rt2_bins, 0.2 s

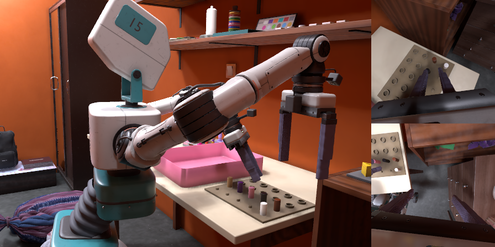R 389 -470 246, 0 0 -100, 0 -100 0, 128. L 453 -173 113, 39 -31 -87, -63 -78 -1, 35. Base. Camera -87 -1075 463, 30 94 -17, 95 -30 2

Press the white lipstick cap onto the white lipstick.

0 128 128 128 128 128 128 0 122 96 113 128 129 116 186 128 128 128
